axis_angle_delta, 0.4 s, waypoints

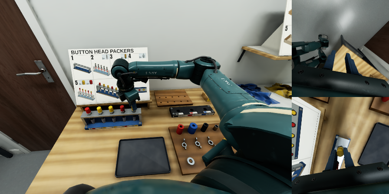R 467 -182 121, 1 -16 -99, -100 -9 0, 19. L 329 330 238, 0 1 -100, 100 0 0, 29. Base. Head -30 39. Camera 103 -43 491, 67 -39 -63, -51 -86 0

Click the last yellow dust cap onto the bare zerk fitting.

right gripper: 3.4
left position: 0.0 0.0 0.0
base: 0.0 0.0 0.0
